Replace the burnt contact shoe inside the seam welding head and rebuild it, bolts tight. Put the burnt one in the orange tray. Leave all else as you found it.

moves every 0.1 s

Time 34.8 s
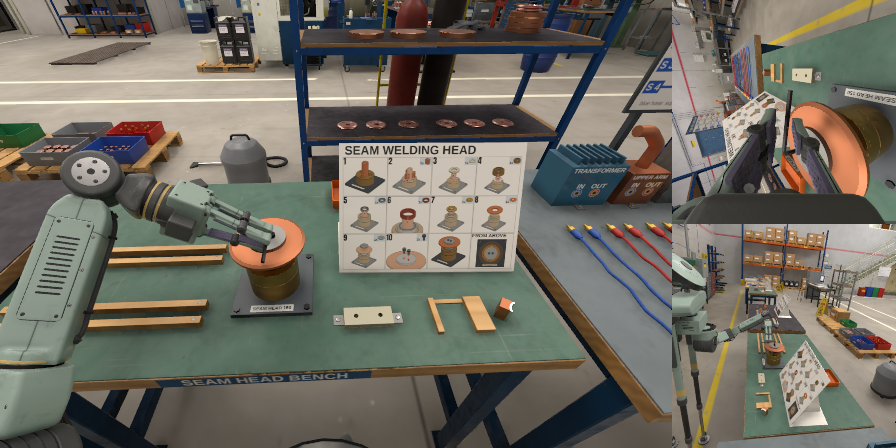C540 R467586338587550502450587498020e413602259 E496540

hold
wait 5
R494497500500500506500
R487494500499500514500
R483493502499500527500
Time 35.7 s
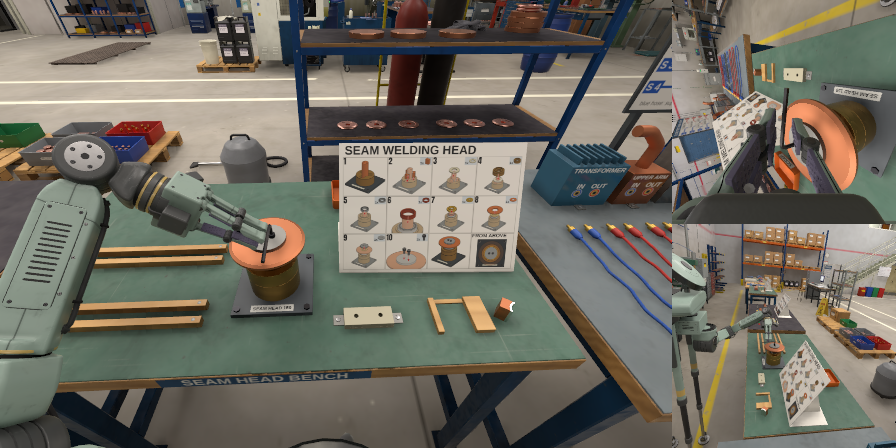C540 R463584339579561502439579497020e412596260 E496540

R483495504498500539500
R488499506498500547500
R493504507498500548500
R498506507499501543500e513429509
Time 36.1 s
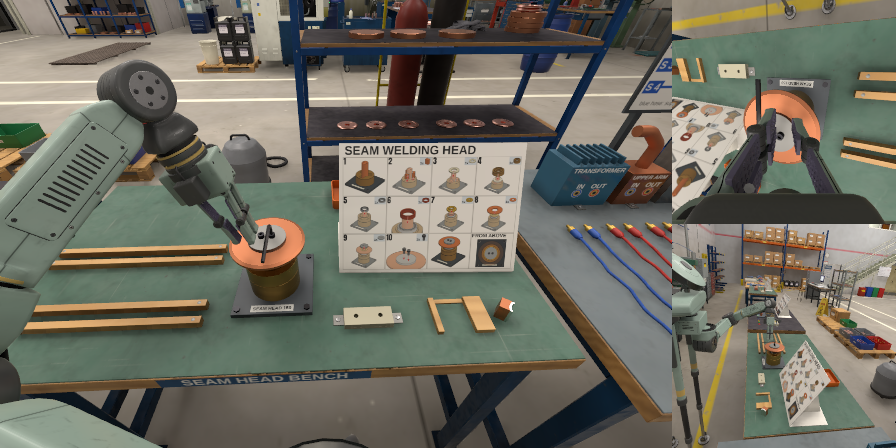C540 R459584341526597500404526496020e412568265 E496540

R501507505499501535500e518427501
R513505494500501522500e515448497
R527503486
R542501494500501500500
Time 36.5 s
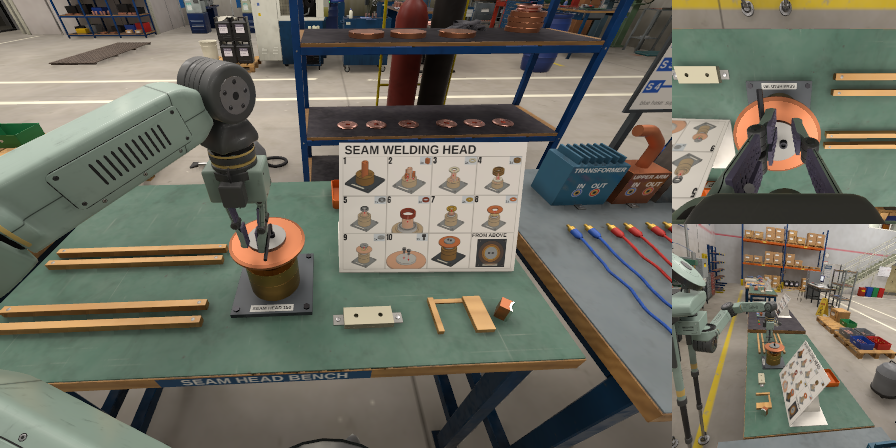C540 R466586339499600500400499497019e418547265 E496540

R550500508500502499500
R545500529500503499500
R526500545
R501500552500502499500
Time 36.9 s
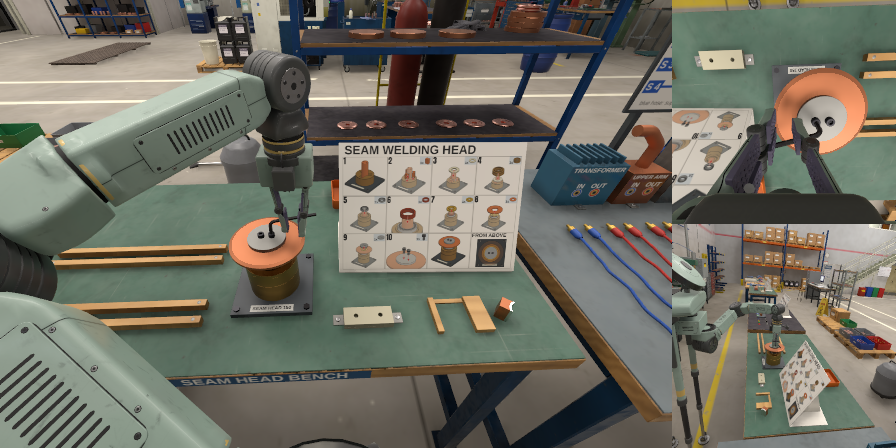C540 R482586352500600499400500501020e426544281 E496540

R479501548500503500500
R458500531
R448500509501502499500
R449500483501502500500
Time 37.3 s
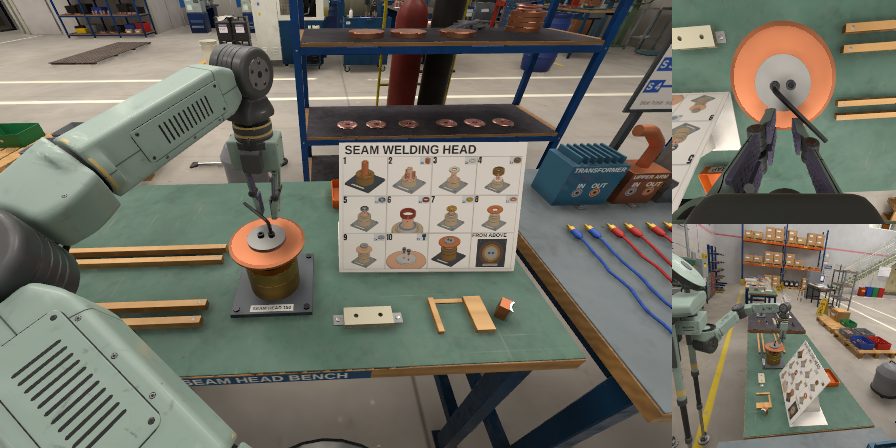C540 R464586362501600499400501504020e427547285 E496540

R462500463501503500500
R485499451
R508499448500502500500
R533499459500502501500
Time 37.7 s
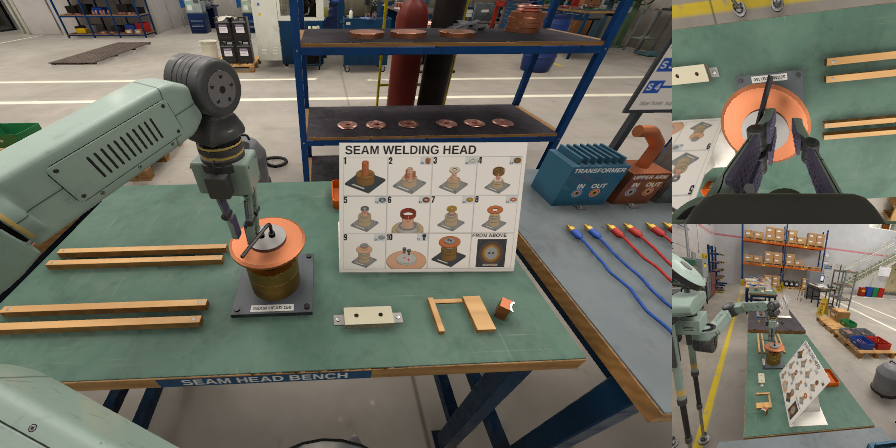C540 R461586342500600501400500507020e418548267 E496540

R548500477499502500500
R552500503499503500500
R547500526499503499500
R529500544499502499500
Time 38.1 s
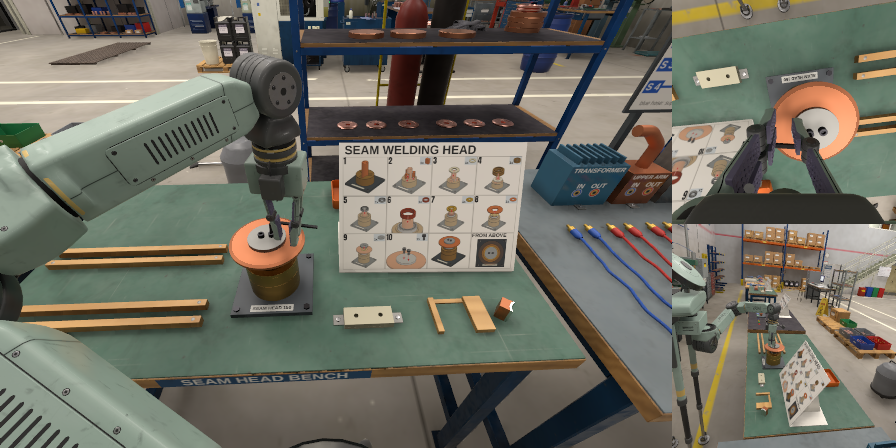C540 R480586346500600500401500511020e423543275 E496540

R507500553499502499500
R480500548500502500500
R460500534501502500500
R449500511501502500500
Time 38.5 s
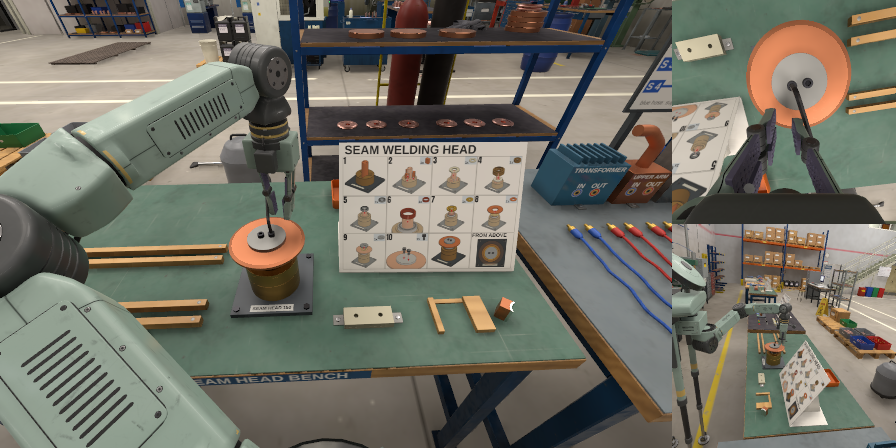C540 R471586363500600499401500514020e429545287 E496540

R447500488501502500500
R461499465501502500500
R480499451501502500500
R506500449500503500500
